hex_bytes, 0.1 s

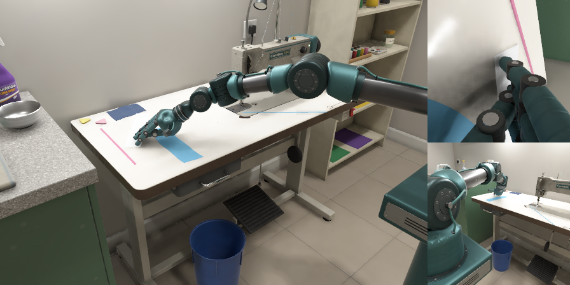R -241 594 1070, -81 58 1, -58 -81 1, 0, tips 0 19 144, 35 9 155, 12 23 158, -12 22 157, -35 9 156. Camera 1365, 0 50 87, 100 0 0

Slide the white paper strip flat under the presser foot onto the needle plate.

77E80F81A7F075687CFFF800800800800800800800800800800800800800800800
